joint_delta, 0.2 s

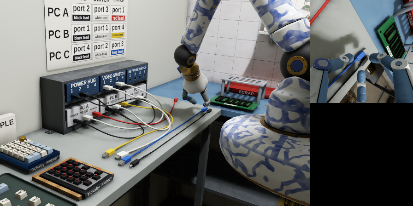R joints 9 34 0 125 105 -43 29, 420 -223 52, -1 -66 -75, -87 -37 34, 36, tips 0 -26 147, 23 13 147, -22 13 146. Torso joints 511. Base. Camera -35 862 383, 50 -82 -29, -84 -54 6

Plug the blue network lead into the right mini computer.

R502529495479492505510499i500500500m500499500
